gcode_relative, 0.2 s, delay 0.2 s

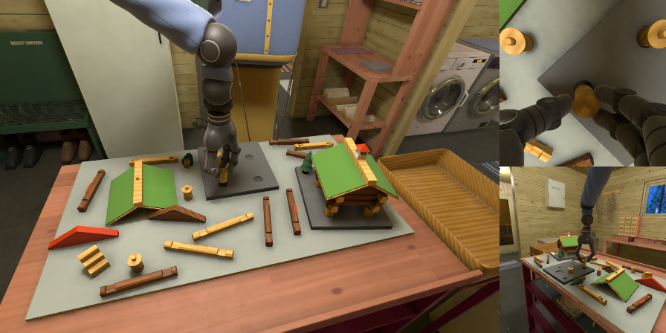R 711 -81 94, -2 2 -100, -88 48 2, 22, tips 0 -22 176, 15 22 178, -15 23 178. Base. Camera 1296 -7 617, -76 1 -65, -2 100 5

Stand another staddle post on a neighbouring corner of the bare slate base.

G91 G1 X0.2 Y-0.7 Z-7.5 A0.4 B0.7 C0.0 S7.4
